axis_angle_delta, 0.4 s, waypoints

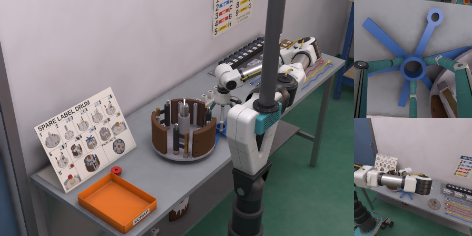R 398 -387 32, 0 1 -100, 42 91 1, 48, tips 0 -29 198, 26 16 199, -26 16 199. Base. Camera -717 1335 1463, 52 -65 -56, -78 -63 1

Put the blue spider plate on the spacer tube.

position: -0.1 -6.3 0.7; rotation: -0.80 0.57 0.21 0.1; gripper: 3.3; thumb: 0.0 2.6 -0.8; index: -3.6 -2.1 -1.5; middle: 3.4 -2.0 -1.4
base: 0.0 0.0 0.0
